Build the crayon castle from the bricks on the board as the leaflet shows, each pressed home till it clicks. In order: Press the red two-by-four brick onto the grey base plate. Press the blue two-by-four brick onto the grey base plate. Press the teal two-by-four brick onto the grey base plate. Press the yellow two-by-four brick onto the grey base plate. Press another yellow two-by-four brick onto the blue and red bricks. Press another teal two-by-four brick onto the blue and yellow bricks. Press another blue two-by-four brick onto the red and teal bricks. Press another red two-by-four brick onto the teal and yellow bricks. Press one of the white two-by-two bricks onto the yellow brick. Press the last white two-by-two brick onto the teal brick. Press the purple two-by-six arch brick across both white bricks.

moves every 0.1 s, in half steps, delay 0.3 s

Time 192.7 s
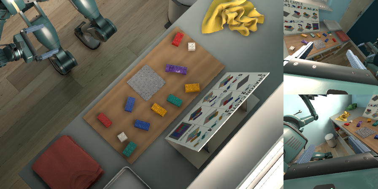C571 R404858431579530553552512416110e325905424 L485831479499543410402481492110e511870561

hold
B505500500
B516501500
B531502500
B545503500
B554504500
B558504500
B556504500
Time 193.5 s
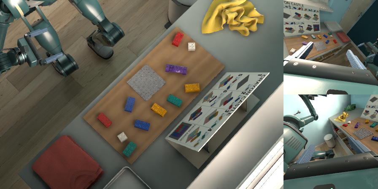C571 R410858425579530553552512415110e330905420 L492831473499543410402481492110e516870557

B548503500
B536503500
B521502500
hold
hold
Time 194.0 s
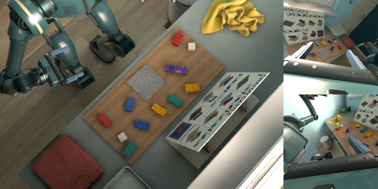C571 R431858405579530553552512416110e351905400 L513831453499543410402480492110e537870537

hold
hold
hold
hold
R505510493500506503460 L502518487503504497460
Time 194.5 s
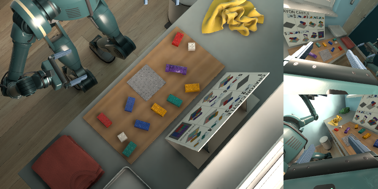C571 R433858404579530553552512416110e355905396 L515831451499543410402481492110e541870533

R510522484499514508460 L506540474507508496460
R515534474498522513460 L510562460513510494460
R518542469499528514460 L512574450515512493460
R521546466499530517468 L516582444516514491462
R521546466499530517500 L516584444516516491500
R520546465499532517500 L516586444516516491500
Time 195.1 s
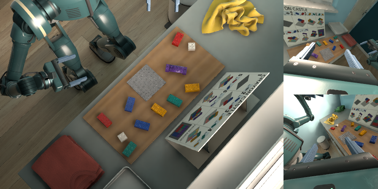C571 R436862400582535545543514411086e353905397 L516839446496548412401484496092e540874532

R520546465499532517500 L516584444516514491500
R520548465499532517500 L517586443518514490500
R518548463499532517500 L517586443518514490500
R517548464497532518500 L516584444516514491500
R517546467497530518500 L516582444516514491500
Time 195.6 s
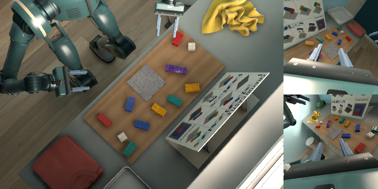C571 R440874392585547523516518403054e347904400 L519860432489560421401491507054e538881525

R517546464499530517500 L517580446516514491500
R517546464499532517500 L516574452515512493500
R515546466499532517500 L513558463510510494500
R515546466499532517500 L509538474507506496500
R515548466499532517500 L504518486503502497500
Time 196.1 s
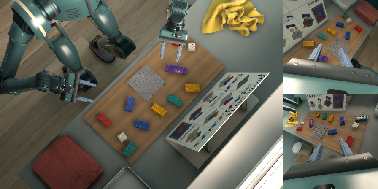C571 R446888381578562496482517403054e346901398 L524886415484574435402498521054e535885514

R515548466499530517500 L502506496502500499500
R514546467499530517500
R514544467497530518500
R512542468499530517500
R511540472499528514500
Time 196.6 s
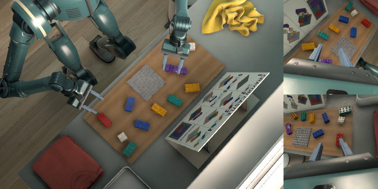C571 R450901371563573474452511413054e353902394 L525895409484579441404500527054e534886509

R509532479498522513500
R507520486498514510500
R503510492
R500504497500502500500
R500500500500502500500
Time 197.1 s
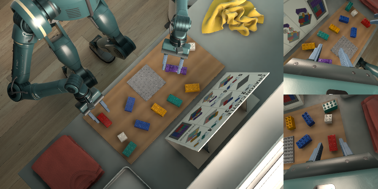C571 R453912363543581460430501429054e364905392 L525895409484579441404500526054e534886509

hold
hold
hold
R503512497
R506526495500498500500
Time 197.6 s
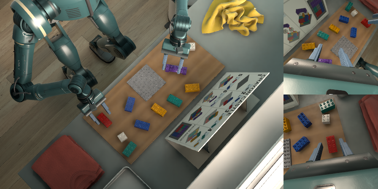C571 R454913362540582458427500431054e366905392 L525895409484579441404500526054e534886509

R505536496
R503536500500500500466
R501524502
R498512501
R500504500
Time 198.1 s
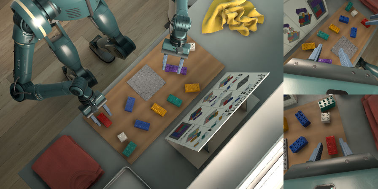C571 R454918361540582458428500431054e365906393 L525895409484579441404500526054e534886509

R500502500
hold
hold
R501480502
R507458505
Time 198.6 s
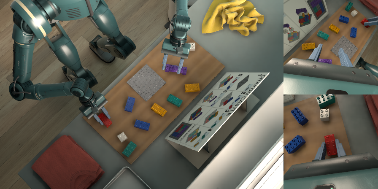C571 R455921362540582458428500431030e364907395 L525895409484579441404500526054e534886509

R531452524
R559462547e568488478
R573476561e575474470
R577488565502500499500e575464467
R579494567e577462473
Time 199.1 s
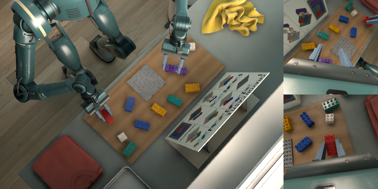C571 R457914364540582458428500431030e369906392 L525895409484579441404500526054e534886509

R581494567e582458479
R583496569e588452485
R580500568e587450491
R576508564e581452499
R568518558e569458504
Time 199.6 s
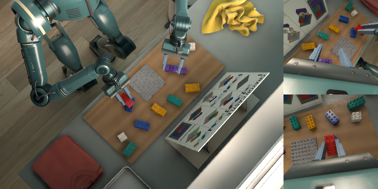C571 R481910383540581458427500431030e391897385 L525895409484579441404500526054e534886509

R545526540e546478508
R523528520
R508518506
hold
hold
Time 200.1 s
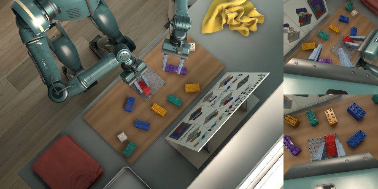C571 R498914396540581458427500431030e411886385 L525895409484579441404500526054e534886509

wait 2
R498506501
R497510500501502502500
R497510500
R498508501500500500500
R495506504
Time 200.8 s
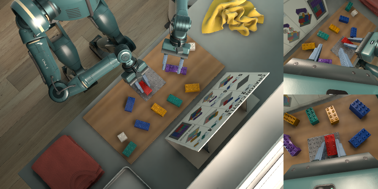C571 R498917397540581458427500431030e411887385 L525895409484579441404500526054e534886509

R491506502
R496512501
R500518500
R502530499
R502540499
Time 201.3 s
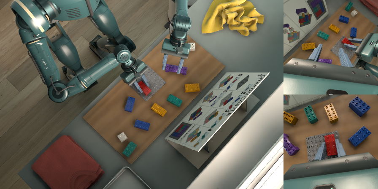C571 R497918397540581458427500431030e410888385 L525895409484579441404500526054e534886509

R500542500
hold
R500542500
hold
R500538500
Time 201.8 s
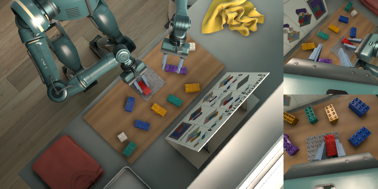C571 R497918397542580456427500431030e410889386 L525895410484579441404500526054e534886509

R500524500
R498508501
R498504501
hold
R503506497
R506508495
R503514497
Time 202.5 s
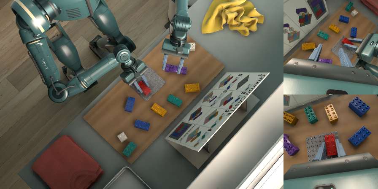C571 R497918397540581457427500431030e410889385 L525895409484579441404500526054e534886509

R498518501
R497530503
R497538503
R497536503
hold
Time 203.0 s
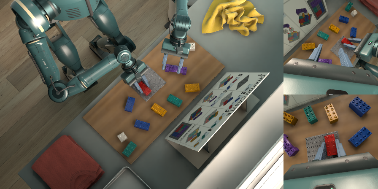C571 R498919397540581457427500432030e410889386 L525895409484579441404500526054e534886509

hold
R498518501503500503500
R500504500500500500511
R502502499
hold
R501496502
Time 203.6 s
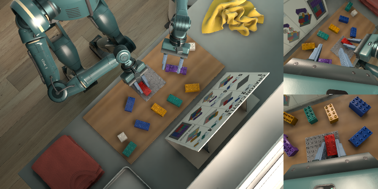C571 R498919397542580456427500432030e410889386 L525895409484579441404500526054e534886509

hold
hold
hold
R500478500
R499458493500500500540e504468486 L496502498
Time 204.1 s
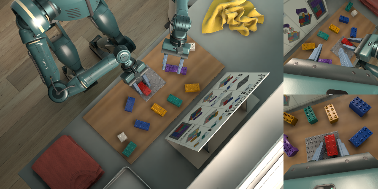C571 R498919397542580456427500432041e410889386 L525895409484579441404500526054e534886509

R493452464500496500540e483462475 L481508487
R485464431500494500540e460468469 L464516473
R481482408500492500500 L442524457
R480498401500492500500 L426530448
R479506399499490498500 L419534443e466524445
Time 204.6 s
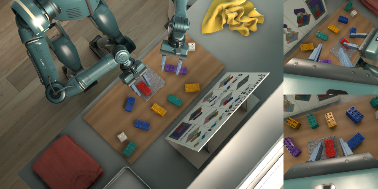C571 R497911392542580457428500430059e409884383 L523896407484579441404500526054e533886508

R478508398499490498500 L418536441
R477508396500492500500 L417536440
R478508398500492500500 L418534441
R479506399499490498500 L419532443
R479506396497490500500 L423532447
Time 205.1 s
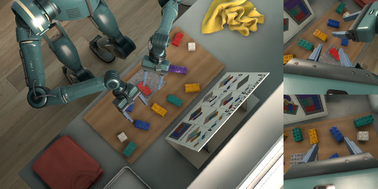C571 R491911365546579460434500424086e393880377 L502905393484579441404500527054e526891495

R479506399497492500500 L441524459
R481506408500492500500 L461516473
R484504429500494500500 L481508487
R489502454499496498500
R496502477 L500500500
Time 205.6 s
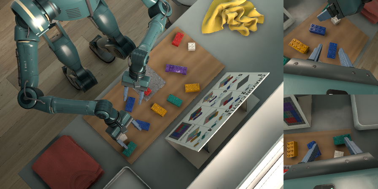C571 R484913337549579464441500419086e385877375 L483912380484579441404500527054e515893481

hold
R500500500
hold
hold
hold
L498522504
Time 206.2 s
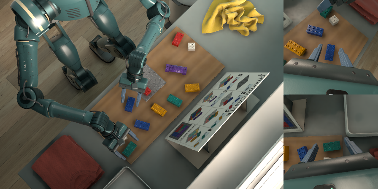C571 R483913329551579465443500418086e384876374 L481913379484579441404500527054e513893479

L495542507
L495548504
L498540501500500500466
L500526500
L500514500
hold
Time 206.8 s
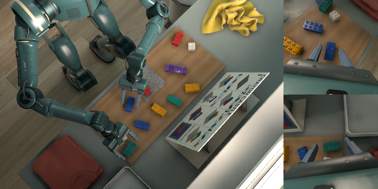C571 R482913329551579465443500418086e384876374 L480920380484579441404500527054e512896481

hold
hold
hold
hold
L500480500
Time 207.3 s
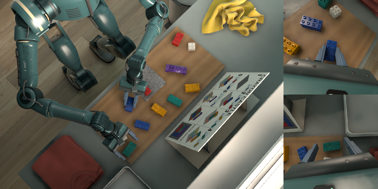C571 R482913329551579465443500418086e384876374 L480924380484579441404500527031e512898482

L503460503500502500500
L515448514500510500500e517484504
L531450526500518500500
L545462540500526500500
L553478547500530500500
L553488547500532500500
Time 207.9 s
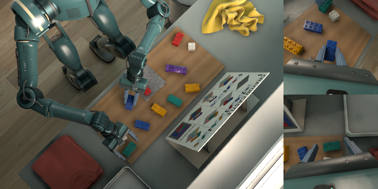C571 R482913329551579465443500418086e384876374 L481916381482579441404500529030e514895482

L549494545500532500500
L550498546500534500500
L553500547500534500500
L547504542500530500500
L537508534500526500500
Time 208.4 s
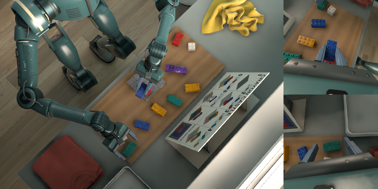C571 R482913329551579465443500418086e384876374 L493911391469579447414500551030e524892492

L524518522
L513524510502504499500
L504520502
L500508500
hold
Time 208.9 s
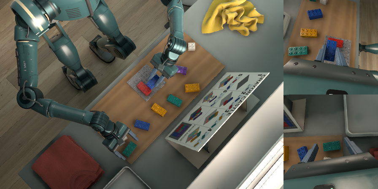C571 R482913329551579465443500418086e384876374 L506912402455578457431500573030e528890498

hold
hold
L500502503500498500500
L502504506500496500500
L501508504500496500500
L500512500
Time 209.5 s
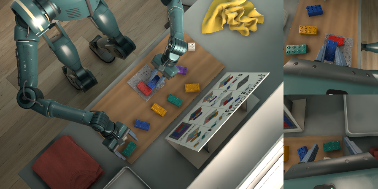C571 R482913329551579465443500418086e384876374 L506915403455579458432500573030e528891499

L500518500
L500520500
L499520498
L497516497
L497512497
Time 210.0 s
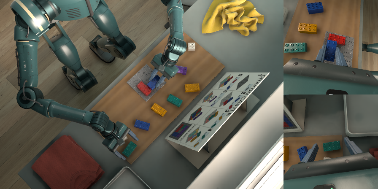C571 R482913329551579465443500418086e384876374 L507918403456579457430500571030e528892500

L497508500
L494506502
L491508505
L493514504501500502500
L498522501
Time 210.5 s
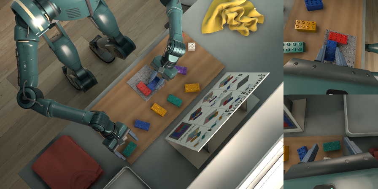C571 R482913329551579465443500418086e384876374 L506921403456579457430500571030e527894500

L500530500
L502540499
R502504499 L502536499
hold
L501536502
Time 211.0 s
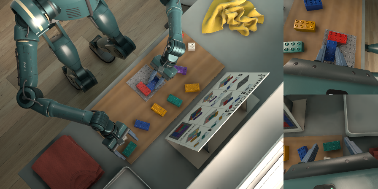C571 R482912329551579465443500418086e384876375 L506922404456578456430501571030e527894501

hold
R502504499 L501534502
R503512500501504502500 L500520500502500499500e493510498
R501524502501508502500 L500504500500500500511e496506498
R501534502 L500502500
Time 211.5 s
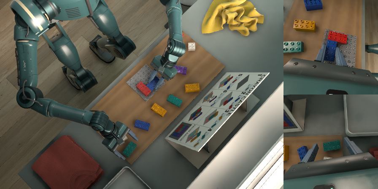C571 R482913329551579465443500418086e384876375 L506922404455577455430500571030e526895502

R500534500500502500466
R500524500 L500496500
R500514500
hold
hold
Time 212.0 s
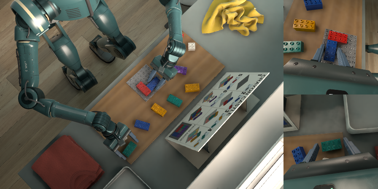C571 R482920329549579464440500420075e385879375 L506923404455577455430500571041e526896502

hold
R498478501 L500476500
R501458510500502500500 L502452499500500500513
R506452540 L511438491500494500500
R509466574500504500500 L518442484500486500500
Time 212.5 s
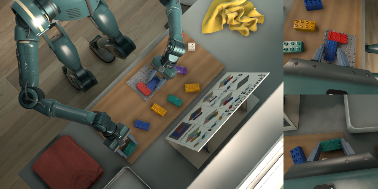C571 R482920329549579464440500420062e385879375 L506922404455577455430500571041e526895502

R510478594500506500500 L518460482501476502500
R511490602500506500500 L518482484503468500500
R513494605501504502500e515504503 L520494483503464500500
R513494605501504502500e524504503 L524496482500462500500
R512494606500506500500e534506505 L527496479500460500500
